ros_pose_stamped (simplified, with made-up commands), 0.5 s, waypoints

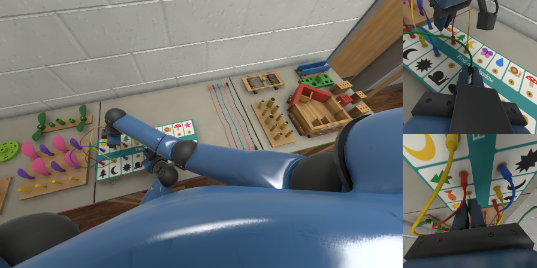R 467 352 89, -2 50 -87, -100 -4 0, 11. L 394 186 87, 73 46 -50, 53 -85 0, 11. Base. Camera 92 -13 769, 45 -9 -89, -20 -98 0
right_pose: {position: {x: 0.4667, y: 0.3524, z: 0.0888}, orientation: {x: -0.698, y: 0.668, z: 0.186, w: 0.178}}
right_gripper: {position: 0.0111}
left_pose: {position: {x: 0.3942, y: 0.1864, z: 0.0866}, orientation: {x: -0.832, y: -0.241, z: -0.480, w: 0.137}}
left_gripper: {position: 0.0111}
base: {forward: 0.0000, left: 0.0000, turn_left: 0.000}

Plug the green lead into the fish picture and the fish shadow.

right_pose: {position: {x: 0.4665, y: 0.3513, z: 0.0712}, orientation: {x: -0.698, y: 0.668, z: 0.186, w: 0.178}}
right_gripper: {position: 0.0000}
left_pose: {position: {x: 0.3947, y: 0.1875, z: 0.0699}, orientation: {x: -0.834, y: -0.240, z: -0.477, w: 0.139}}
left_gripper: {position: 0.0000}
